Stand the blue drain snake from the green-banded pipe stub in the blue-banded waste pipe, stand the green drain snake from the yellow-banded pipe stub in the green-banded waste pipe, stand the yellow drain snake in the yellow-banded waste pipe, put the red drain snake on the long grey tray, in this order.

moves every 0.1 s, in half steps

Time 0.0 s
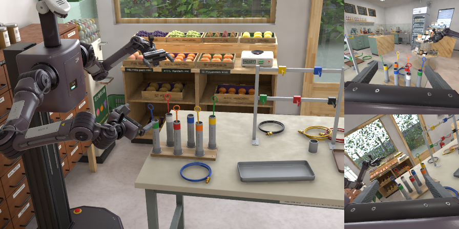C524 R466647577547507588579542454110e358651541 L484641715533507406406509467110e392669781

R496498501 L498498500
R496496501 L498496500
R498488500e502488500 L498488500e502488500
R498476500e504476499 L496476501e500476500
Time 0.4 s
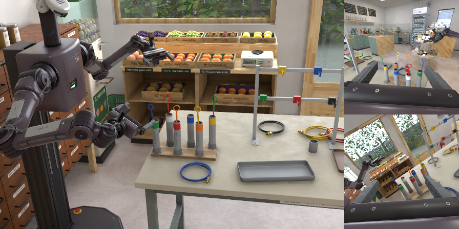C524 R466645577547507588579542454110e358650541 L484639714533507406406509467110e392668781

R496466501e502466500 L496466501e500464500
R496458503e502460500 L496458501e502458502
R496448503e504456499 L498450500e507456503
R496450501e504458499 L498450502e507456503
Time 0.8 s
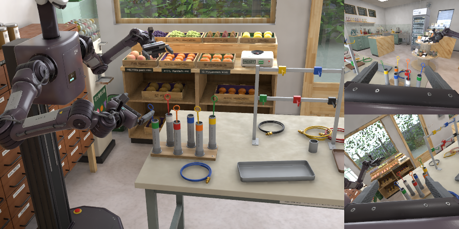C524 R466635577547507588579542454110e358642541 L484630714533507406406509467110e392660781

R498458500e502458500 L498456502e502458502
R498460500e502460500 L498460500e502460500
R496458501e502460500 L498460500e502460500
R496458501e502460500 L496458501e502458502
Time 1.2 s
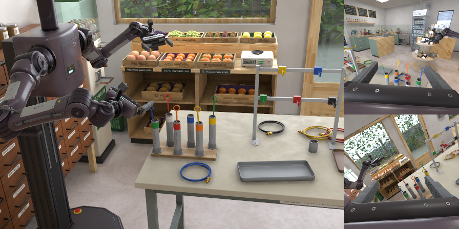C524 R466626577547507588579542454110e358633541 L484620715533507406406509467110e393651781

R496460501e502460500 L496460501e500460502
R496462501e504462499 L498464500e502462500
R496462503e504462499 L498462500e502460500
R498458502e502460500 L498458500e502458502
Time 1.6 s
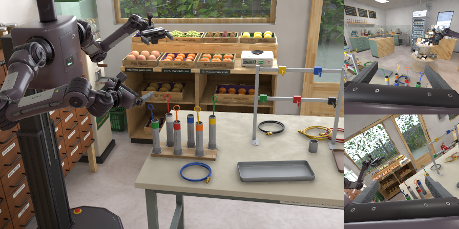C524 R466618577547507588579542454110e358624541 L484612714533507406406509467110e393642781

R498462500e502460500 L496460501e502460502
R496462501e502462500 L496462501e502462500
R496460501e502462500 L496462501e502460500
R496460501e504460499 L498460500e502458502
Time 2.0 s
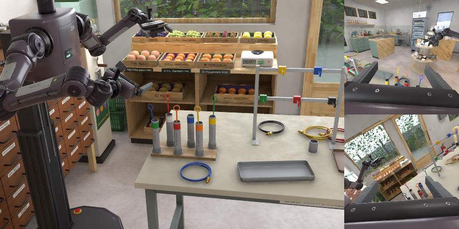C524 R466609577547507588579542454110e358615541 L484603714533507406406509467110e392633781

R496460501e504460499 L498460502e502458502
R496460503e502460500 L498460502e502460502
R496462503e502462500 L496460501e502462500
R496466501e502462500 L496466501e500462500
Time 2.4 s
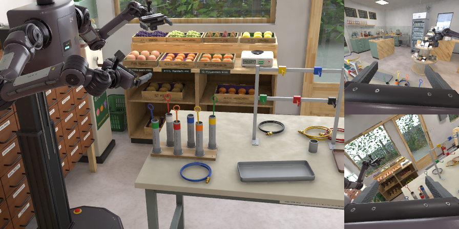C524 R466601577547507588579542454110e358607541 L484595715533507406406509467110e393625781

R496474501e502464502 L498474500e498464498
R496484501e502478502 L498486500e500478500
R498494500
hold
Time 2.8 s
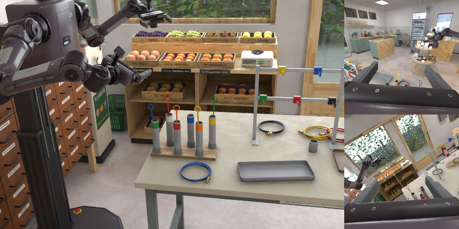C524 R466598577547507588579542454110e358602541 L484592714533507406406509467110e392620781

hold
hold
hold
L492514481505494503491
L490534457511488506482
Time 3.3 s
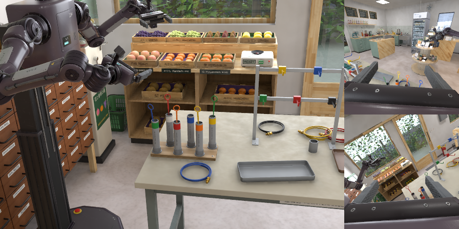C524 R467598577547507588579542454110e358602541 L484594713535509407406508466110e391621781

L486552440516482509500
L484562428519478513474
L483564424519478515500
L483566424519478515483
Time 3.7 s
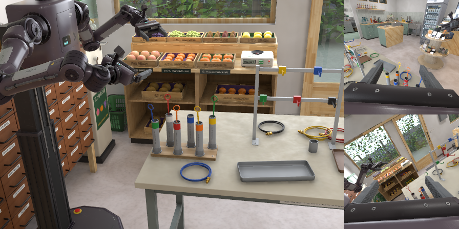C524 R466598577547507588579542454110e358602541 L481607697547525415412505453084e386625777

L484568426519476515500
L484568428521476512492
L484566428521478512500e539510488
L482566428519478515491e554520475
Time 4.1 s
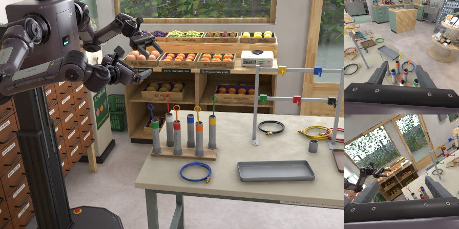C524 R466598577547507588579542454110e358602541 L478622680557542430421505439066e390627776

L482568428519476515500e561532458
L482568428521476514491e558548434
L482566428521478512500
L480564428521478512491
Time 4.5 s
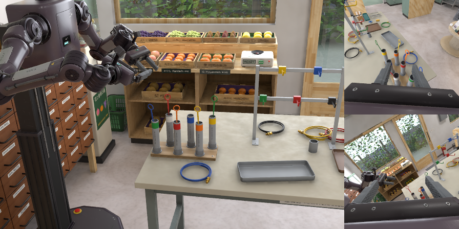C524 R467598577547507588579542454110e358602541 L475637663563558448433507426048e401636763

L478564429519478515500
L479564433519478515491
L481560443519482513500
L482550449516484509500
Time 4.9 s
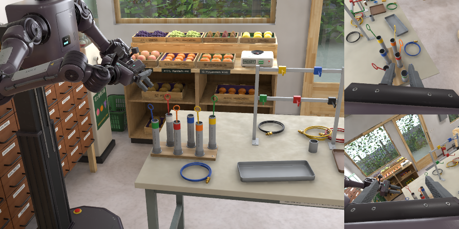C524 R466598577547507588579542454110e358602541 L471651648563571469445513418030e418637750

L484536460512488508500
L487524476507492505500
L490512490
hold
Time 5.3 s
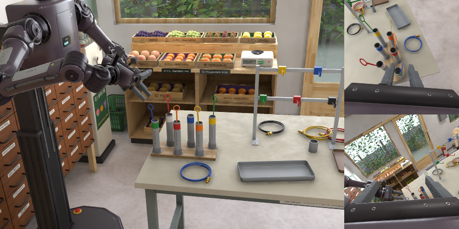C524 R466598577547506588579542455110e358602541 L469657641563575478450517415030e425636741

hold
hold
hold
hold
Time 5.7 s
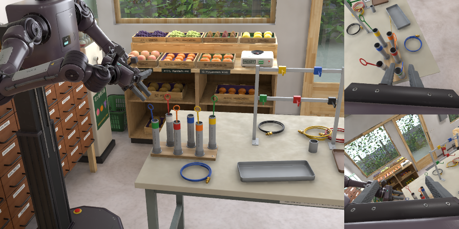C524 R467598577547507588579542454110e358602541 L469657641563575477450516415030e425636741

hold
L496498503
hold
hold
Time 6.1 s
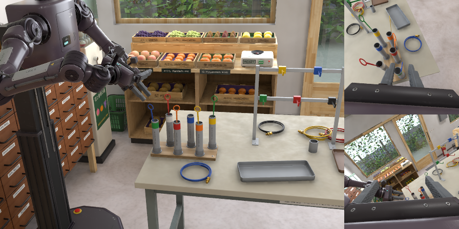C524 R466598577547507588579542454110e358602541 L469657641563575477450516415030e425636741

hold
L510522500500502502500
L522546498
L526558497500504500500
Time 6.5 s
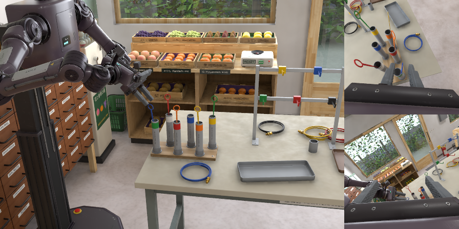C524 R466598577547506588579542454110e358602541 L472664640562575477449516416030e426635741

L528558497500504500470
L522548500
L512532500500504500500
L504514499
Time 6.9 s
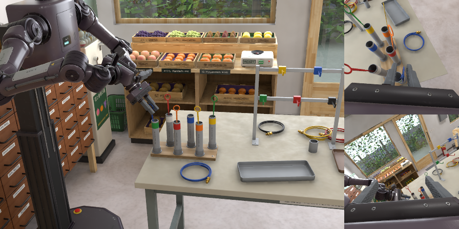C524 R467598577547507588579542454110e358602541 L477673640561575476447517417015e432630743

L498504502
hold
hold
hold
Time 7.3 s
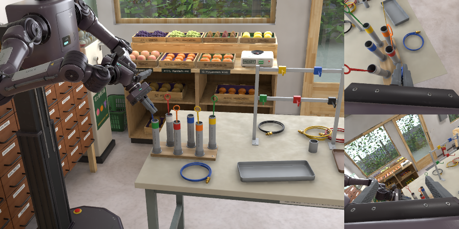C524 R466598577547507588579542454110e358602541 L477674640561575475446516417002e432630743

hold
hold
hold
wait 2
L499472506498498502500
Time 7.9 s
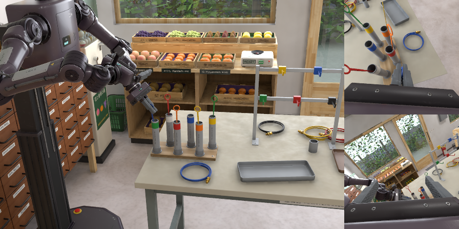C524 R466598577547506588579542454110e358602541 L477674640561575475446516417002e432630743

L502440508496496503500
L502416508494494503500
L504402509493492503500
L504396511493492503500
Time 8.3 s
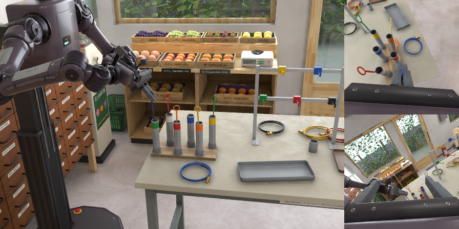C524 R466598577547507588579542455110e358602541 L478657641559576474449511414002e420640736

L504396511493492503500e433542409
L507394513491492504500e450524402
L511396514491492504500e472506399
L528410517493492503500
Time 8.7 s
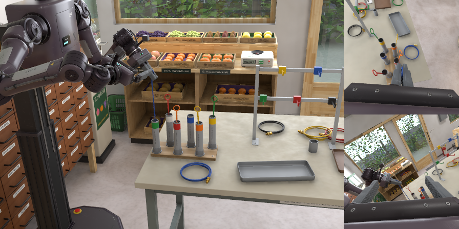C524 R466598577547506588579542454110e358602541 L479634644558577472454503411002e407647715

L551430521494492503500
L576464524496494501500
L592496525498494498500
L599510528500494498500
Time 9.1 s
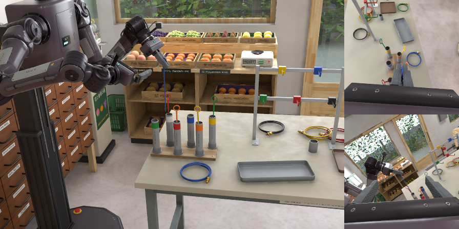C524 R467598577547507588579542454110e358602541 L495626648558577473458500409002e412643704

L597512530
L587510526500496498500
L573508520
L554504516500498498500
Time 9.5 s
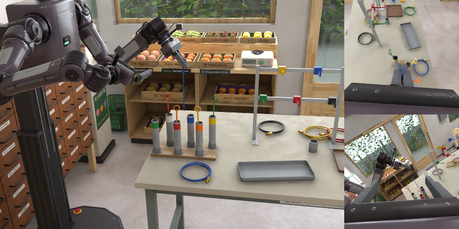C524 R467598577547507588579542454110e358602541 L515629653559577475461500408002e423638705

L535502512500498498500
L516500507
hold
hold
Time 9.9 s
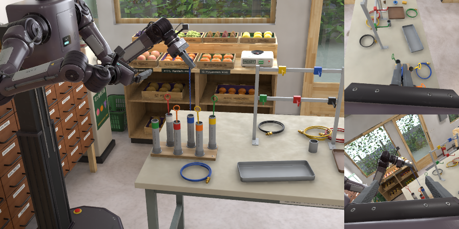C524 R467598577547507588579542454110e358602541 L520629654559577476462500408002e425637706

hold
L498518500
L498540500
R497498505 L499552504498500500500
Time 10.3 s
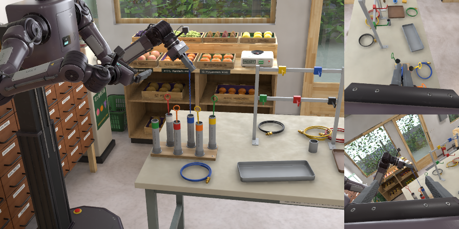C524 R466598577547506588579542454110e358602541 L520634654560577476462500407002e425638709

L499560506496500501500
L500574508494500501500e483514536
L500588510494500503500e479516537
L500592510493500503500
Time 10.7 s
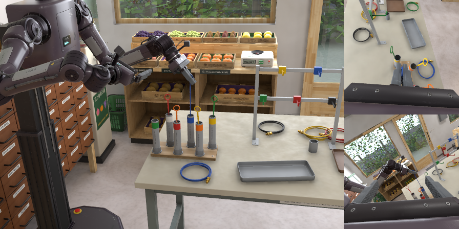C524 R466598577547507588579542454110e358602541 L521650655558577473462497407002e421642717

L500590510492500502500
L500580510494500501500
L500566510494500501500
L499546506
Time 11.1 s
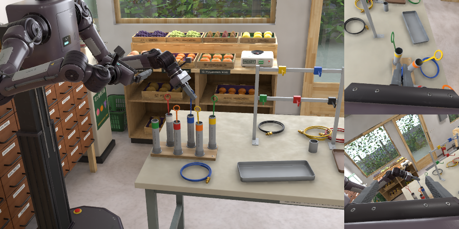C524 R467598577547507588579542454110e358602541 L521669657557576470462492408002e418643724

L499530504498500500529e498502498
L498516502
hold
hold
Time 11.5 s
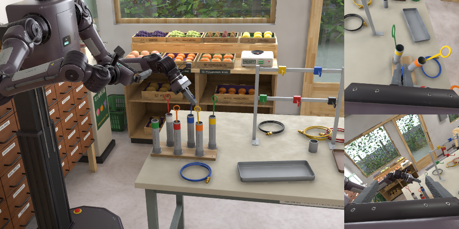C524 R466598577547506588579542454110e358602541 L522673657557576469462491408003e417644724

L499498504
hold
hold
hold
hold
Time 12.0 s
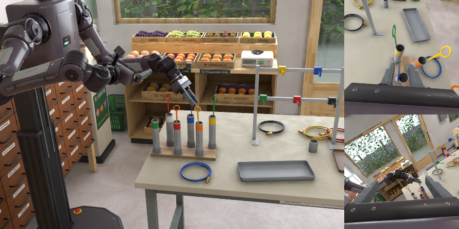C524 R466598577547507588579542454110e358602541 L522673657557576469462491408031e417644724

L499476504
L499450506
L503428507
L514422509498502502500
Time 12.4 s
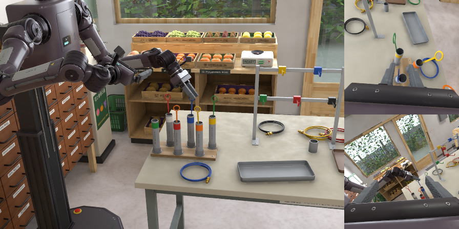C524 R466598577547507588579542454110e358602541 L522664658557576469462491408031e418643722

L540440508496506503500e536478446
L564470504494508503500
L568494503493508503500
L560504505494508503500
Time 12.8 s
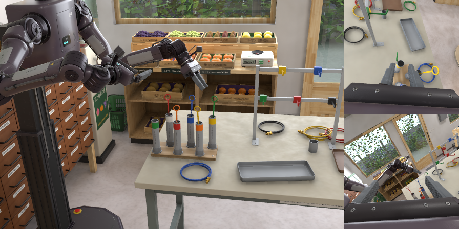C524 R466598577547507588579542454110e358602541 L534656658553576463458486410031e427637713

L542506504496506501500
L525502503
L509500504498500500500
L501498504
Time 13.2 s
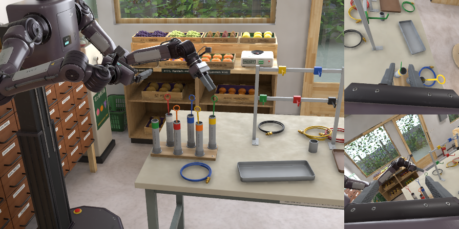C524 R467598577547507588579542454110e358602541 L541657659551576460455484412031e433633712

hold
hold
L505522495
L513546485
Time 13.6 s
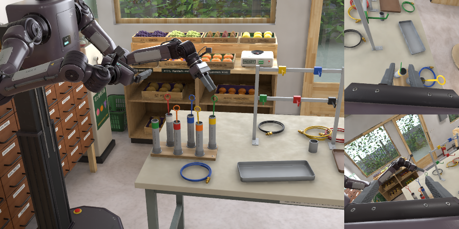C524 R466598577547507588579542454110e358602541 L542659658551576460455484412031e434632713

L517558482
L517556480500502498469
L511546486e524480506
L506532491e524480508
